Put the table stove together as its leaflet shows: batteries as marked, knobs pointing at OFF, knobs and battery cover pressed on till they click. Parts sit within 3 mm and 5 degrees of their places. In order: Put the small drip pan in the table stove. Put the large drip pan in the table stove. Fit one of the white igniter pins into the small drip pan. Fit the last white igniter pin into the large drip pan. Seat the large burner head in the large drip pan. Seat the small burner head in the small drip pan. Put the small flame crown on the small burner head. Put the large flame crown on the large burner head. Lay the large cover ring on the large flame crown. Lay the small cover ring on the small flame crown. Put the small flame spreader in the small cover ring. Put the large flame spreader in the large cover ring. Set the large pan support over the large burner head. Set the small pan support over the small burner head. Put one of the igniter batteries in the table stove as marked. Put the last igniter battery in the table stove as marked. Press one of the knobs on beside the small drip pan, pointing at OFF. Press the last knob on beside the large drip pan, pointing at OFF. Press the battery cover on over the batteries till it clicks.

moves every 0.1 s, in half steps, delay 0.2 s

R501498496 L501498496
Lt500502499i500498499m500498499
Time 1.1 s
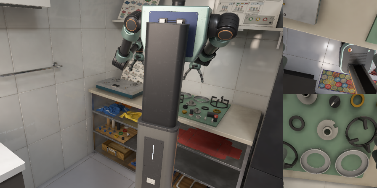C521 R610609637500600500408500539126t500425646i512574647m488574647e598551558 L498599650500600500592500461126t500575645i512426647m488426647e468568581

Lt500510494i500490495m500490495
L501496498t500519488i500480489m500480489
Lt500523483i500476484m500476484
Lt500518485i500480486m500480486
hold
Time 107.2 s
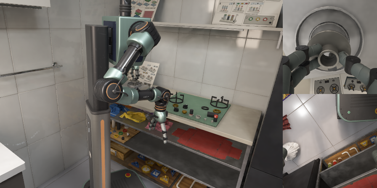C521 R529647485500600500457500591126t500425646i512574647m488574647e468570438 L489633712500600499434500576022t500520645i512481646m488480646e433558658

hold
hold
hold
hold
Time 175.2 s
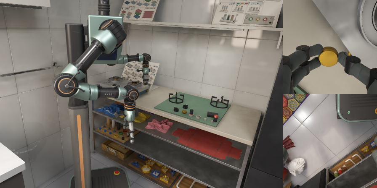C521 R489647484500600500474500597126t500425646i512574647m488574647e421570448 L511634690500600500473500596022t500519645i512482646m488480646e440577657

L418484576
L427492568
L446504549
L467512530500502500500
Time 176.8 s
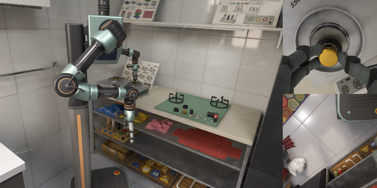C521 R489647484500600500474500597126t500425646i512574647m488574647e421570448 L489633712500600500475500597022t500519645i512482646m488480646e423557671

L498500499
L497500500
L498500499
hold
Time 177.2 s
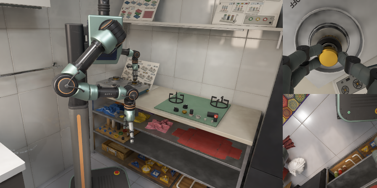C521 R489647484500600500474500597126t500425646i512574647m488574647e421570448 L489633712500600500475500597022t500519645i512482646m488480646e423557671

hold
hold
hold
L500500497
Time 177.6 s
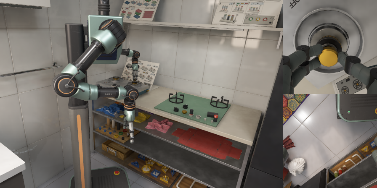C521 R489647484500600500474500597126t500425646i512574647m488574647e421570448 L489633712500600500475500597022t500519645i512482646m488480646e423557671

L500504497
L500504497i500511497
L501504498
L501506498
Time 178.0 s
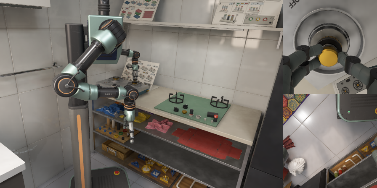C521 R489647484500600500474500597126t500425646i512574647m488574647e421570448 L489634712500600500475500597022t500519645i512482646m488480646e423558671

L500506497
L497506498
hold
L498500499
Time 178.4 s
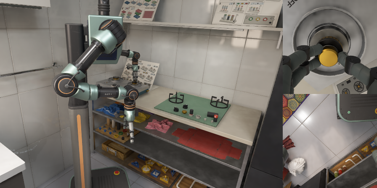C521 R489647484500600500474500597126t500425646i512574647m488574647e421570448 L489636712500600500475500597022t500519645i512482646m488480646e424559670

hold
hold
Lt500488496i500508498m500512496
Lt500496499i500503499m500504499
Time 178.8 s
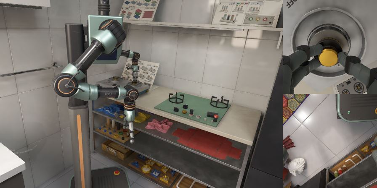C521 R489647484500600500474500597126t500425646i512574647m488574647e421570448 L489636712500600500475500597022t500519645i512482646m488480646e424560670

Lt500501500i500499500m500499500
Lt500502500i500498500m500498500
Lt500503500i500497500m500496500
Lt500503500i500496500m500495500
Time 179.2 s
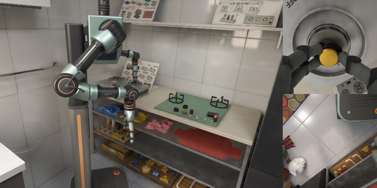C521 R489647484500600500474500597126t500425646i512574647m488574647e421570448 L489636712500600500475500597024t500521645i512481647m488479647e424560670

Lt500512500i500486500m500487500
Lt500517500i500481500m500482500
Lt500515500m500484500
Lm500492500
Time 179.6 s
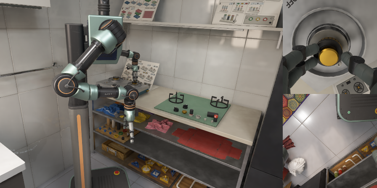C521 R489647484500600500474500597126t500425646i512574647m488574647e421570448 L489636712500600500475500597040t500529646i512473647m488471647e424560670

Lt500504500
hold
L500494497
L500482497
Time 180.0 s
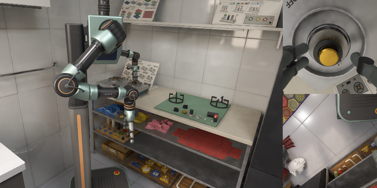C521 R489647484500600500474500597126t500425646i512574647m488574647e421570448 L489636712500600500475500597064t500540645i512460646m488460647e424560670

L500468497
L500462497
L500462497
L500474497
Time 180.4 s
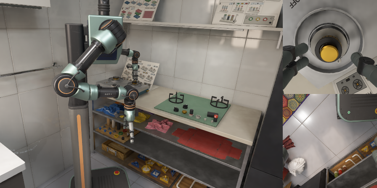C521 R489647484500600500474500597126t500425646i512574647m488574647e421570448 L489633712500600500475500597064t500541646i512460646m488460647e423557671

hold
hold
hold
B500500497
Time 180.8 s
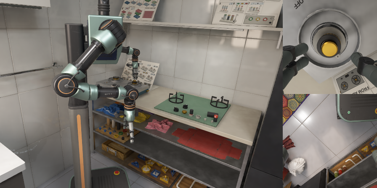C521 R489647484500600500474500597126t500425646i512574647m488574647e421570448 L489629712500600500475500597064t500541646i512460646m488460647e421553673

B502499489
B504498476
B507496463
B508495452
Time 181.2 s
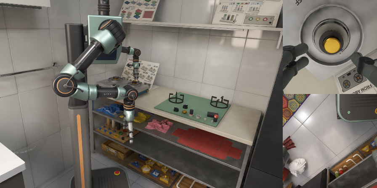C521 R488647483500600500476500597126t500425646i512574647m488574647e420570448 L492629711500600500476500597064t500541646i512460646m488460647e423553673

B510494441
B511493432
B512492426
B513492422
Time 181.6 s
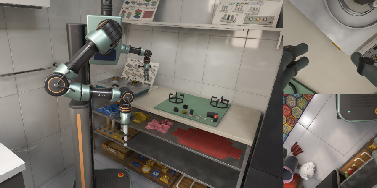C521 R484647474500600500491500600126t500425646i512574647m488574647e412570450 L521629699500600500491500600064t500541646i512460646m488460647e444553673

B513492418
B513492418
B512491422
B512492426
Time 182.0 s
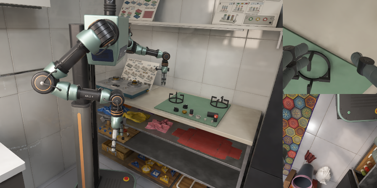C521 R473647463500600500513500599126t500425646i512574647m488574647e398570455 L560629674500600500513500599064t500541646i512460646m488460647e479553665

B511493433
B510494441
B508495452
B506497464
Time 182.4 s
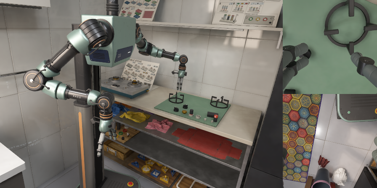C521 R462647455500600500533500594126t500425646i512574647m488574647e386570463 L590629643500600500533500594064t500541646i512460646m488460647e510553651

B504498476
B502499489
hold
hold
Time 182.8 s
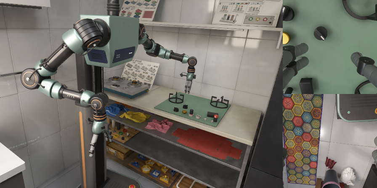C521 R457647452500600500542500591126t500425646i512574647m488574647e381570468 L602629627500600500542500591064t500541646i512460646m488460647e525553641

hold
hold
hold
L495504486
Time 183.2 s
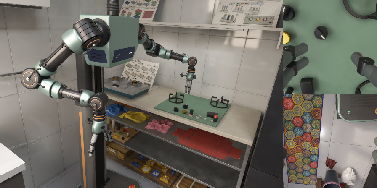C521 R456647452500600500542500591126t500425646i512574647m488574647e381570468 L601629628500600500542500591064t500541646i512460646m488460647e525553641

L490510473
L483520452500498500500
L478528436
L474536421500498500500
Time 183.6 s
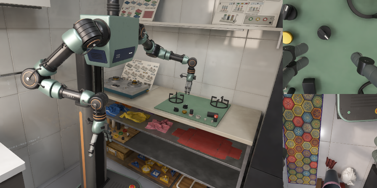C521 R456647452500600500542500591126t500425646i512574647m488574647e381570468 L600630624500600500542500591064t500541646i512460646m488460647e524554640

L472540414500498500500
L470544410500496500500
L471544416
L475550429
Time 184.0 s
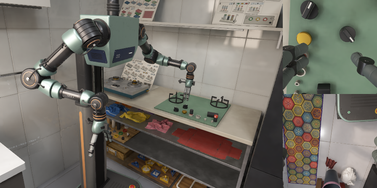C521 R456647452500600500542500591126t500425646i512574647m488574647e381570468 L596637611500600500541500591064t500541646i512460646m488460647e521565634

L483552450500498500500
L489546474
L494536491
L498518499
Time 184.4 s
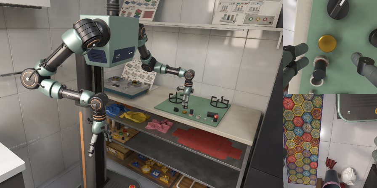C521 R456647452500600500542500591126t500425646i512574647m488574647e381570468 L591649595500600500539500592064t500541646i512460646m488460647e517578623

L500506500
hold
hold
L496518502t500496500i500504500m500504500
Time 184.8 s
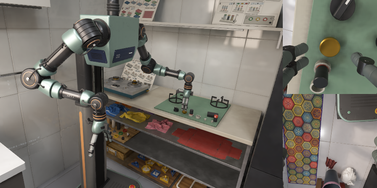C521 R456647452500600500542500591126t500425646i512574647m488574647e381570468 L591653595500600500539500592064t500541646i512460646m488460647e517581620

L495538504501502498500t500488500i500512500m500512500
L496540502t500488500i500512500m500512500
L499524502t500488500i500512500m500512500
L498510499t500488500i500512500m500512500
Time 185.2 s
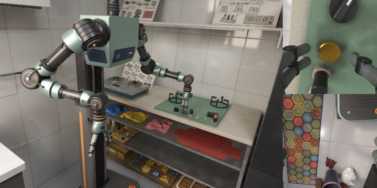C521 R456647452500600500542500591126t500425646i512574647m488574647e381570468 L590657595500600500539500592057t500537646i512464647m488463647e516582618

Lt500489500i500512500m500512500
Lt500495499i500503499m500504499
Lt500490496i500506497m500506497
L499500502t500483493i500511496m500511496
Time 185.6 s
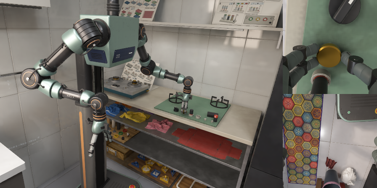C521 R456647452500600500542500591126t500425646i512574647m488574647e381570468 L590660595500600500540500592031t500525647i512477647m488477648e516583617

Li500512496m500512496
Lt500483494i500514496m500514496
hold
hold
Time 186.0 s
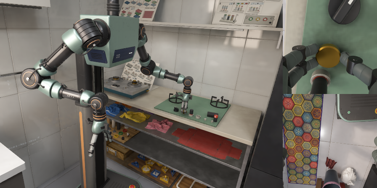C521 R456647452500600500542500591126t500425646i512574647m488574647e381570468 L590660595500600500540500592030t500523645i512476646m488476646e516583617

L498480499
L498462499
L499436502
L501422508
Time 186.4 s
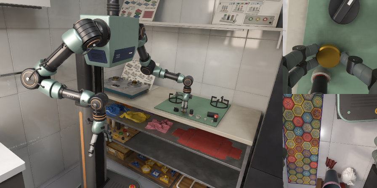C521 R456647452500600500542500591126t500425646i512574647m488574647e381570468 L590658595501600500540499592029t500523645i512477646m488476646e516583617

L513426532500502500500
L523440560499504502500
L534450585499506502500
L538460596500506500500
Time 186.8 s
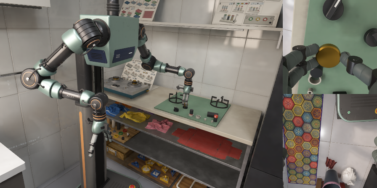C521 R456647452500600500542500591126t500425646i512574647m488574647e381570468 L592644600501600501540499591029t500523645i512477646m488476646e517576626

L542462601500508500500
L540462600500508500500
L537462598501506498500
L535466591501506498500
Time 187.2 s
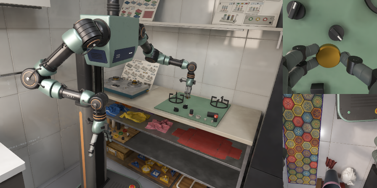C521 R456647452500600500542500591126t500425646i512574647m488574647e381570468 L600636619500600500545500589029t500523645i512477646m488476646e523563635

L527474568
L518482543500504500500
L507488520
hold
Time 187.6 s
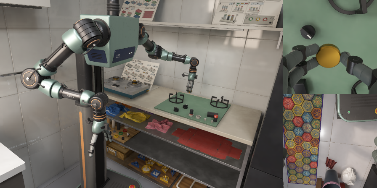C521 R456647452500600500542500591126t500425646i512574647m488574647e381570468 L607630636500600500548500588029t500523645i512477646m488476646e528557637

L497496500
hold
hold
B500501505
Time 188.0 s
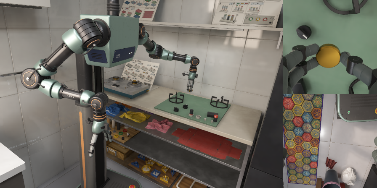C521 R456647452500600500542500591126t500425646i512574647m488574647e381570468 L608630638500600500549500587029t500523645i512477646m488476646e529556636

B499502514
B498504525
B497505534
B497507545
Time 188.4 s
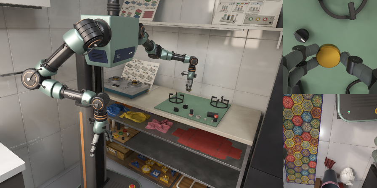C521 R458647452500600500540500592126t500425646i512574647m488574647e382570468 L605630642500600500547500588029t500523645i512477646m488476646e528556638

B496508554
B496509561
B495510568
B494511575
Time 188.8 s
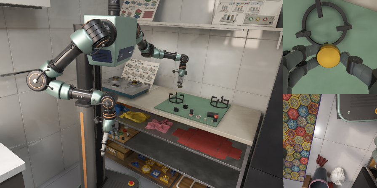C521 R469647458500600500527500596126t500425646i512574647m488574647e390570463 L588630665500600500534500594029t500523645i512477646m488476646e514556649

B494512579
B494513582
B494513585
B493513586
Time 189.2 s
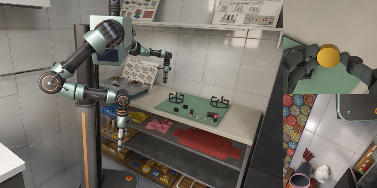C521 R483647468500600500506500600126t500425646i512574647m488574647e405570456 L556630697500600500514500599029t500523645i512477646m488476646e488556665

B493512584
B493512582
B494512580
B494511576
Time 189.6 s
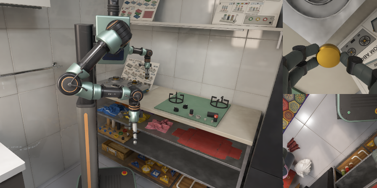C521 R497647484500600500482500598126t500425646i512574647m488574647e423570454 L512630723500600500489500599029t500523645i512477646m488476646e454556676

B495510569
B496509561
L501496496502500501500 B496508553
B497507544
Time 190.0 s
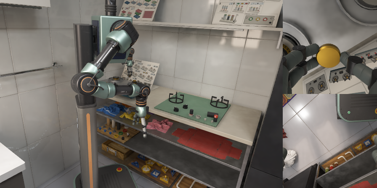C521 R505647500500600500461500592126t500425646i512574647m488574647e440570454 L470630737500600500469500595029t500523645i512477646m488476646e422556678

B497505534
B498504525
B499502514
hold
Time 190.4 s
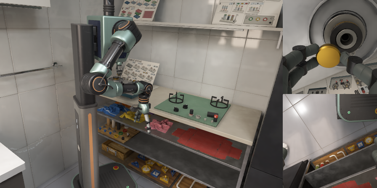C521 R508647509500600500451500587126t500425646i512574647m488574647e450570457 L445630740500600500458500591029t500523645i512477646m488476646e402556676

hold
hold
hold
hold
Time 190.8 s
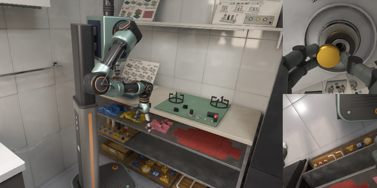C521 R509647510500600500449500586126t500425646i512574647m488574647e452570457 L442630741500600500456499590029t500523645i512477646m488476646e399556675

L494498511
L490502523500502500500
L488508526
L491514518500502500500
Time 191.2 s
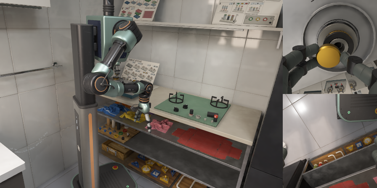C521 R508647510500600500449500586126t500425646i512574647m488574647e452570458 L442630742500600500456500590029t500523645i512477646m488476646e400557676

L494510511500502500500
hold
hold
hold
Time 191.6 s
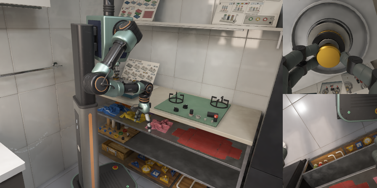C521 R509647510500600500449500586126t500425646i512574647m488574647e452570458 L440633746500600500458500591029t500523645i512477646m488476646e405559676

L500496497
hold
L498500496
L498502493
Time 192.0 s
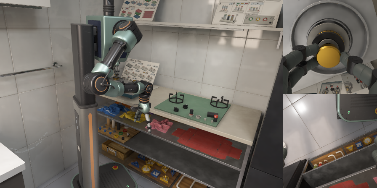C521 R508647510500600500449500586126t500425646i512574647m488574647e452570458 L440633746500600500458500591029t500523645i512477646m488476646e405559676

hold
hold
hold
L500498500
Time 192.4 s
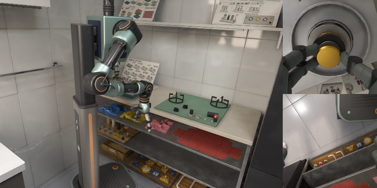C521 R508647510500600500449500586126t500425646i512574647m488574647e452570458 L440633746500600500458500591029t500523645i512477646m488476646e405559676

L500500500
L501502498
L500504497
L500504497
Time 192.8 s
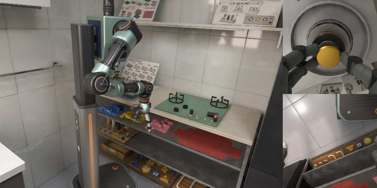C521 R509647510500600500449500586126t500425646i512574647m488574647e452570458 L440634746500600500458500591029t500523645i512477646m488476646e405559676

L500504497
L500504497
L500506497
L500504497
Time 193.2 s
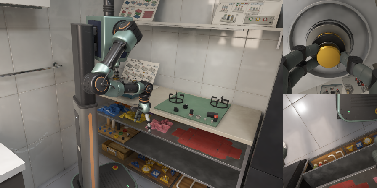C521 R508647510500600500449500586126t500425646i512574647m488574647e452570458 L440635746500600500458500591029t500523645i512477646m488476646e406560676

hold
hold
Lt500488496i500511497m500511497
Lt500496499i500504499m500504499
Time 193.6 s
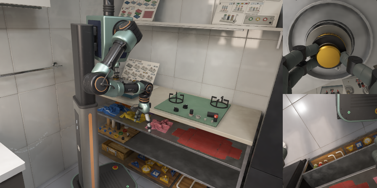C521 R509647510500600500449500586126t500425646i512574647m488574647e452570458 L440636746500600500458500591029t500523645i512477646m488476646e407560676

Lt500501500i500499500m500499500
Lt500502500i500498500m500498500
Lt500503500i500496500m500496500
Lt500503500i500496500m500495500
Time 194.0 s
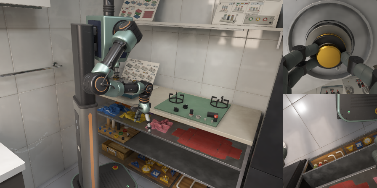C521 R509647510500600500449500586126t500425646i512574647m488574647e452570458 L440636746500600500458500591031t500524645i512476646m488476647e407560676

Lt500512500i500488500m500487500
Lt500519500i500482500m500482500
Li500485500
Lm500491500
